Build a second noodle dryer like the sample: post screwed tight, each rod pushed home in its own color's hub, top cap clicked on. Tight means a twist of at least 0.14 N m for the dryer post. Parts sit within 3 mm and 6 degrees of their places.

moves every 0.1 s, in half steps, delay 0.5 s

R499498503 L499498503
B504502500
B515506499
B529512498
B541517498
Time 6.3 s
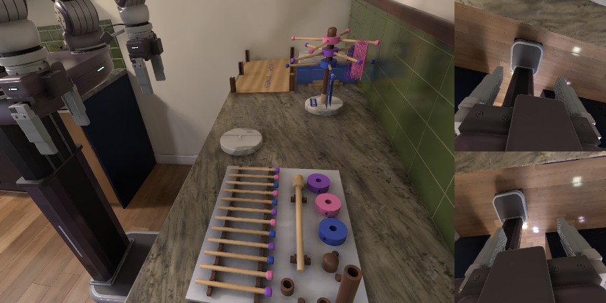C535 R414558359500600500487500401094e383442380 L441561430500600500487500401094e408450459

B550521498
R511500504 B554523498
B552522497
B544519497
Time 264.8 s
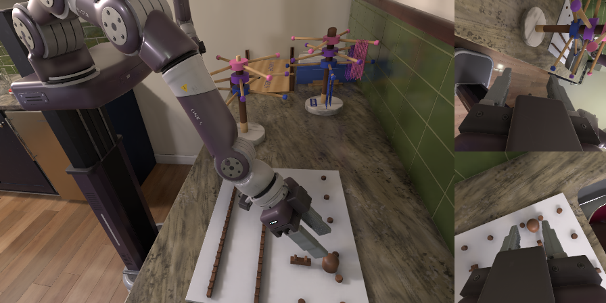C535 R533610324564571472460500409042e462513363 L467578508528565429502426433066e448472546

R501504497
R506512498
R514522496
R519534494
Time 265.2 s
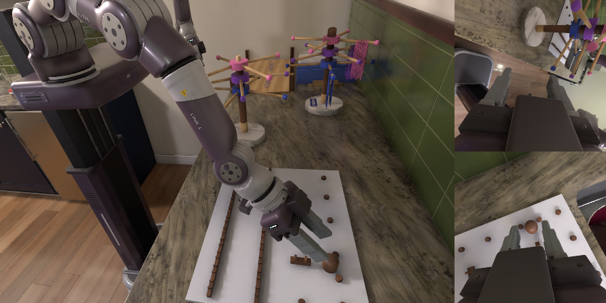C535 R533610324565571472460500408042e462513363 L467579508528565429502426433066e448472546

R518538492
R513534494
R506524498
R500514500
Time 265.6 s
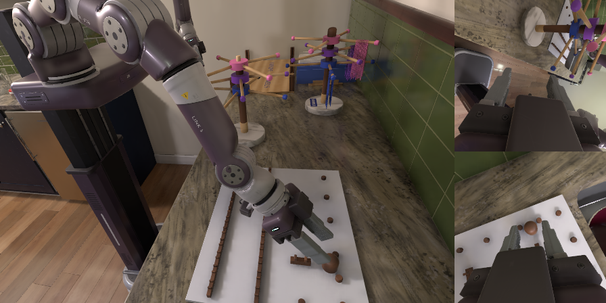C535 R534612323565571472460500408042e463517363 L467579508528565429502426433066e448472546

R500506500
hold
hold
hold
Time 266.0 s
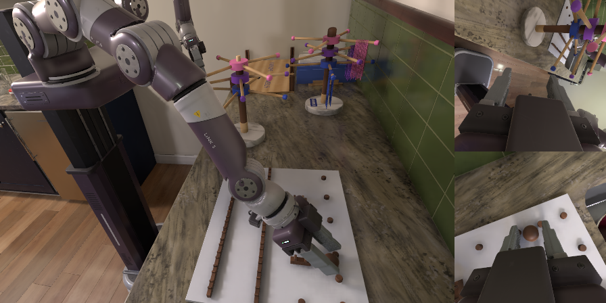C535 R538620321565571472460500408042e464526363 L468579508528565429502426433066e448472546

R497498499500500500476
hold
hold
hold
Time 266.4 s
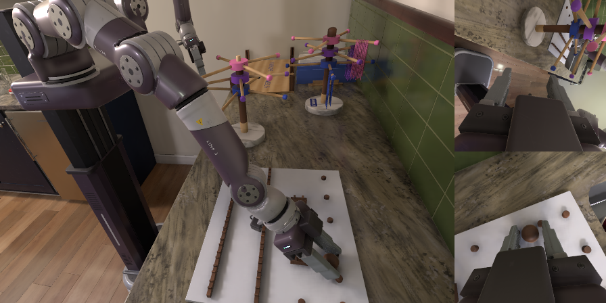C535 R538622321565571472460500408042e464528363 L467579508528565429502426433066e448472546

hold
hold
hold
hold
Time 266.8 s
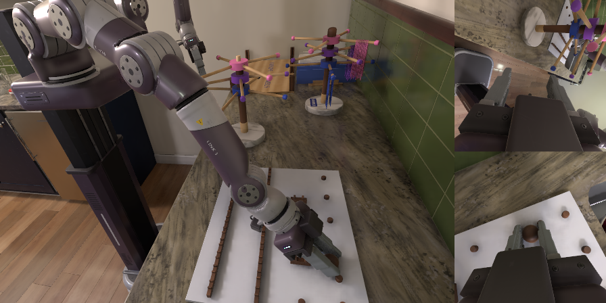C535 R538622321565571472460500408029e464528363 L467579508528565429502426433066e448472546

R497496503
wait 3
R498484501
R497468503
R494446516500498500500
R488432533500496500500
R482424555500494500500
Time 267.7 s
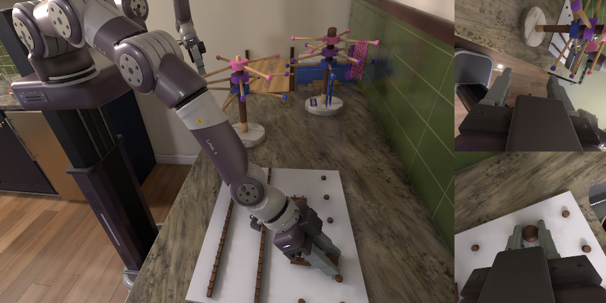C535 R538622322565571472460500408029e464528363 L467579508528565429502426433066e448472546

R476424576500492500500
R474424587500488500500
R474426592501488502500
R473428594501486502500
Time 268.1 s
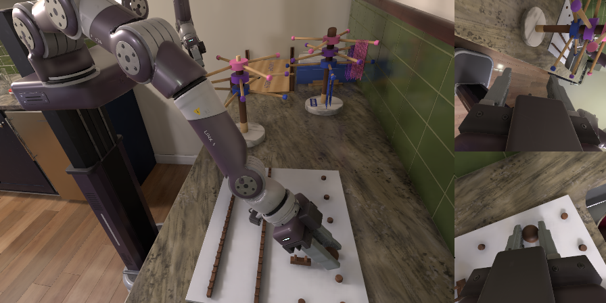C535 R538614324565571472461500408029e464516364 L468579508528565429502426433066e448472546

R471428595503486501500
R472428592502484499500
R471426595500484500500
R473426594501484502500
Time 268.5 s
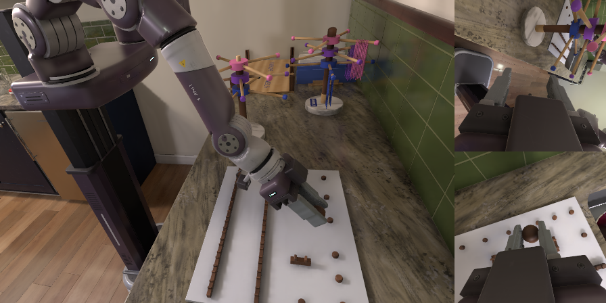C535 R533597339567570476467500406029e461496373 L467579508528565429502426433066e448472546

R473426594503482501500
R473426594502480499500
R471426595502480499500
R470428593501480502500
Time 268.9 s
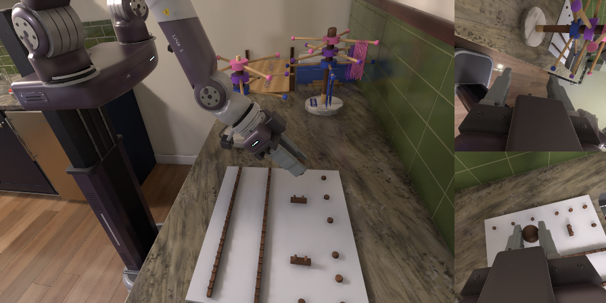C535 R527582359569570483476499403029e455479384 L468579508528565429502426433066e448472546

R470428593501480502500
R470430598503478501500
R469436600502476499500
R468448603502474499500
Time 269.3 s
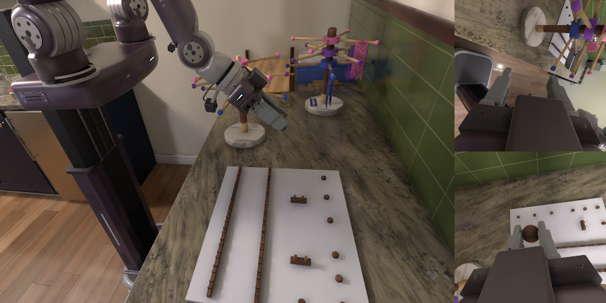C535 R521566380571570491488499401029e446464394 L468579509528565429502426433066e448472546

R468460607501472502500e466466528 Le499500498
R466470613501470502500
R465482615503468501500
R465492615502470499500
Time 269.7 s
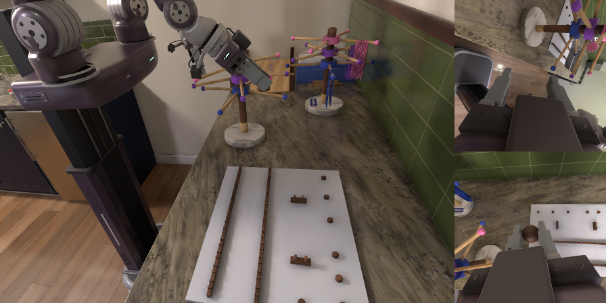C535 R515551400571570502503500400029e433453403 L467579509528565429502426433066e448472546

R465498615502470499500
R472504603503474501500
R484508590503480501500
R497512569500486500500
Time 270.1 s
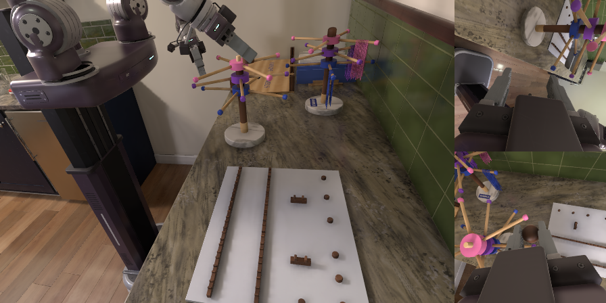C535 R508544422569571515522499402029e426448409 L467579509528565429502426433066e448472545

R504514550
R506512534
R504506520
R501502508
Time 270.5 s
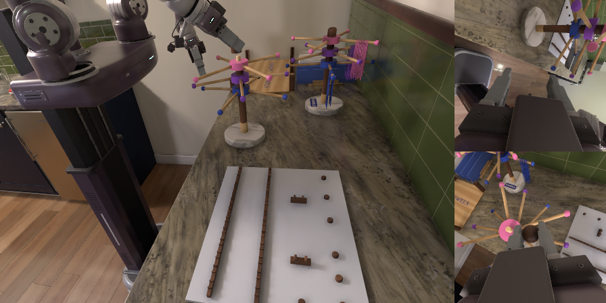C535 R503544445565571528540500408029e426449415 L467579509528565429502426433066e448472545

hold
hold
hold
hold
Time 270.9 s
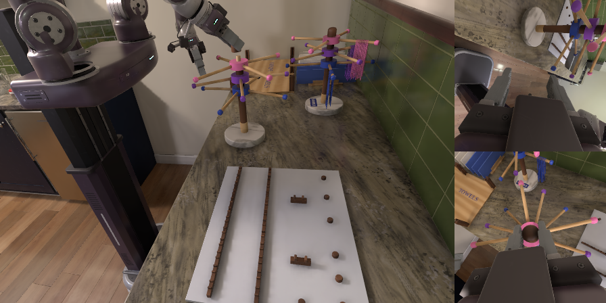C535 R504547455564571530544499410029e429451419 L467579509528565429502426433066e448472545

R498500496
hold
hold
R498498496
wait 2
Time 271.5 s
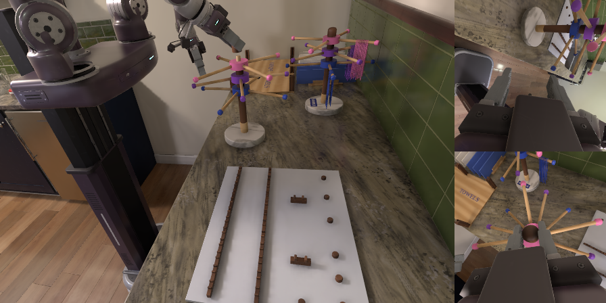C535 R504547456564571531544499410029e429451419 L467579509528565429502426433066e448472545

R499500498
R499506498503500501500
R500510500
R502510499503500501500
R501508497
R499508498
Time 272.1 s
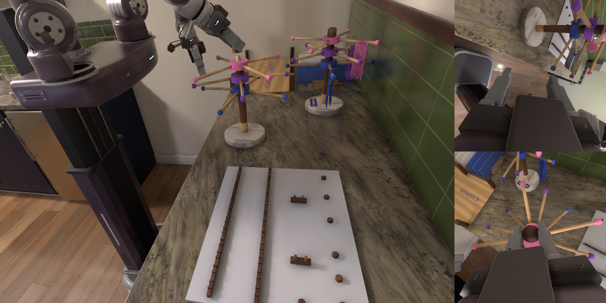C535 R504547456564571531544499410029e429451419 L467579509528565429502426433066e448472545

R497510499
hold
hold
R498500496
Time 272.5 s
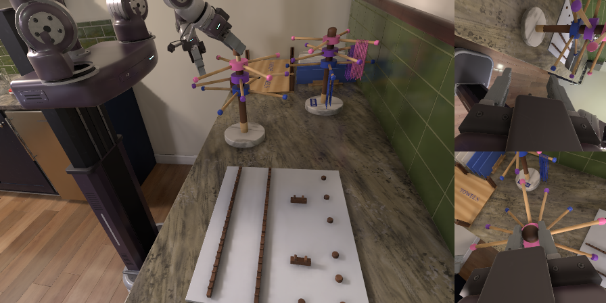C535 R505549456563571532544501410029e431453419 L467579509528565429502426433066e448472545

hold
hold
R497500499
R497504499
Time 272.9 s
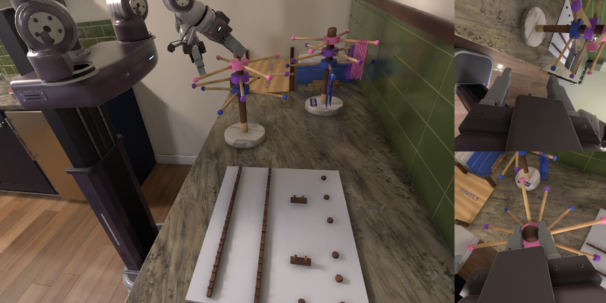C535 R505551456563571532544501410029e432454420 L467579509528565429502426433066e448472545

R499508498
R499510498
R498508496
R497508497
R497508497
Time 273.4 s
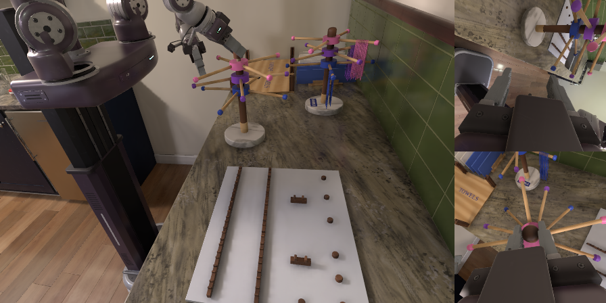C535 R505552456563571532544501410029e433454420 L467579509528565429502426433066e448472545

R498510496
R498512496
hold
hold
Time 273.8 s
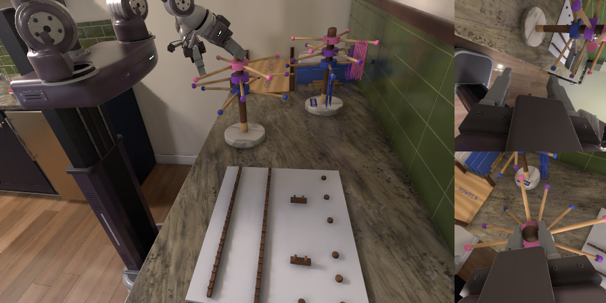C535 R505553456563570532544501410029e434455421 L467579509528565429502426433066e448472545

R499506498
R499500498
R499498498
hold
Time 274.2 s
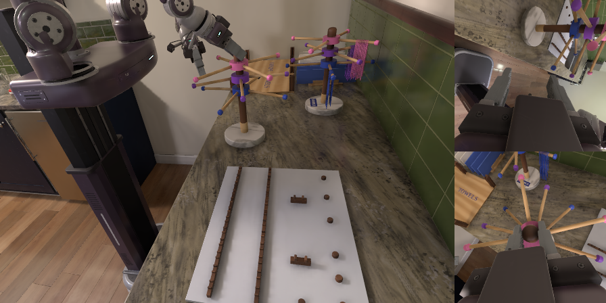C535 R505553456564570532544501410029e434455421 L467579509528565429502426433066e448472545

hold
R497496499
R499494498
hold
hold
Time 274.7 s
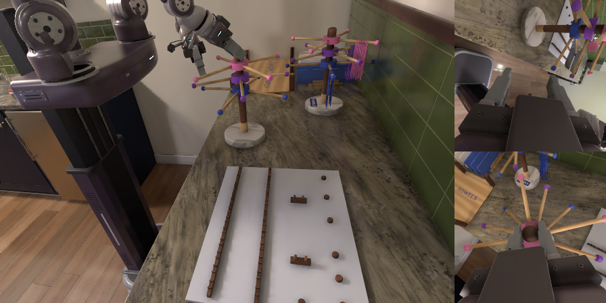C535 R505553456563571532544501410029e434455421 L467579509528565429502426433066e448472545

hold
R497498497
R497500497502500499521
hold
hold
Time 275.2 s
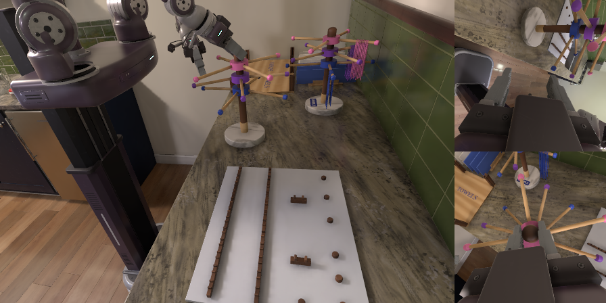C535 R505553456563571532544501410029e434455421 L467579509528565429502426433066e448472545

hold
hold
R491492495
R483484490
R472472480
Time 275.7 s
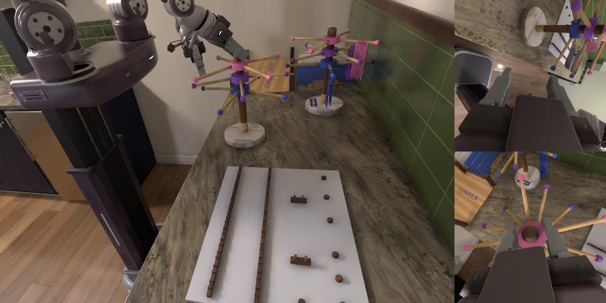C535 R505553456563571532544502410050e434455421 L467579509528565429502426433066e448472545

R464464467500500500520
R461460449
R459462435
R463468424
R470472424
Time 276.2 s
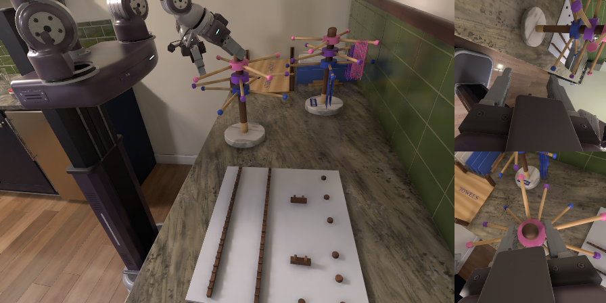C535 R502550454563571532544502410050e430452418 L468579509528565429502426433066e448472545

R478482440
R487490460
R493494479
hold
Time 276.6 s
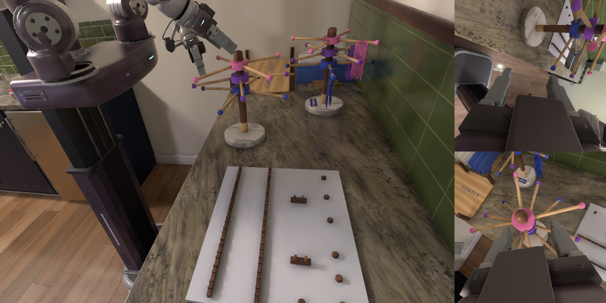C535 R494542442563570533544502410070e419445410 L467579509528565429502426433066e448472545

hold
hold
hold
hold
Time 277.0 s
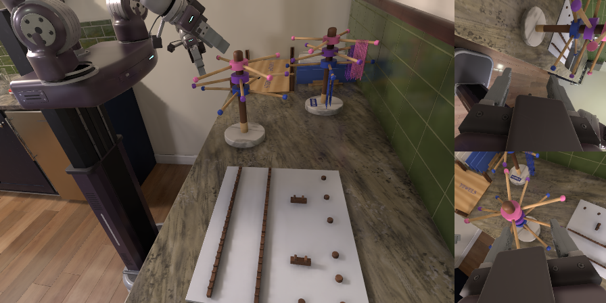C535 R490540433563570532544502410070e415442407 L467579509528565429502426433066e448472545

hold
hold
hold
hold
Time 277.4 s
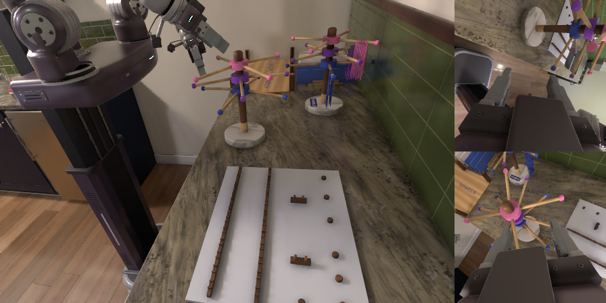C535 R490540433563571532544502410070e415442407 L467579509528565429502426433066e448472545

hold
hold
hold
hold
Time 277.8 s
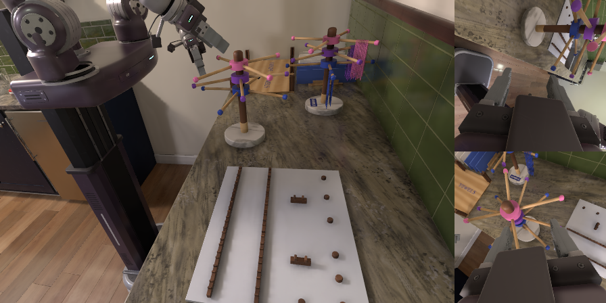C535 R490540433563571532544502410070e415442407 L467579509528565429502426433066e448472545

hold
hold
hold
hold
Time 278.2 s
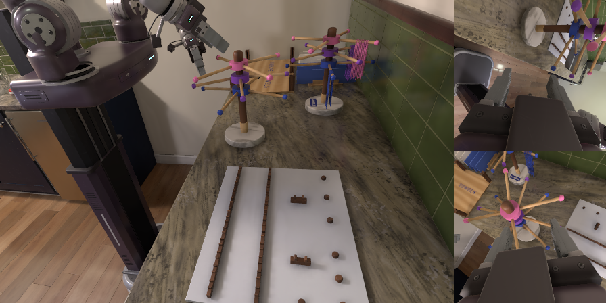C535 R490540433563571532544502410070e415442407 L467579509528565429502426433066e448472545

done
